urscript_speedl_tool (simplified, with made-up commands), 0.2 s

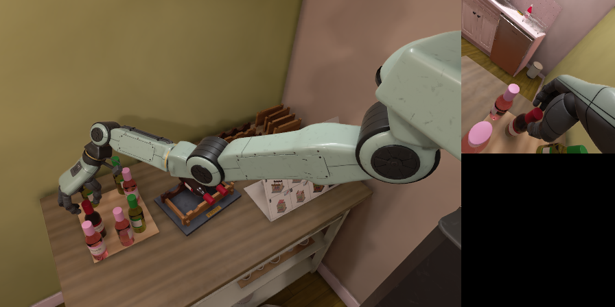R -417 822 587, 0 100 0, -84 0 -54, 39, tips 20 27 149, 30 84 150, 8 85 150, -13 48 80. Base. Camera 1012, 4 70 72, 100 -6 0

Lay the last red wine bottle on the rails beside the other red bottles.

speedl(in_tool([0.004, 0.001, 0.006, 0.00, 0.00, 0.00]), a=5)
rq_move(170)
set_thumb([0.000, 0.000, 0.000])
set_index([0.000, 0.000, 0.000])
set_middle([0.000, 0.000, 0.000])
set_ring([0.000, 0.000, 0.000])
set_base([0.000, 0.000, 0.00])
